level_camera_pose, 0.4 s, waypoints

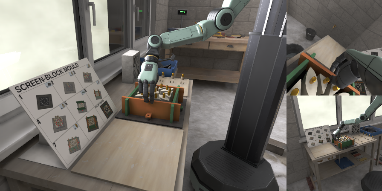R 41 363 811, 0 100 -1, -27 -1 -96, 13, tips 19 41 149, 31 73 150, 8 73 150, -14 51 67. Base. Camera 466, 1 40 92, 100 -2 0
R510591453500600499473499404013t500500500i500500500m500500500r500500500 B500500500

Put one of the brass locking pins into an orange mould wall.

R510580453500600499473500404015t500498500r500498508
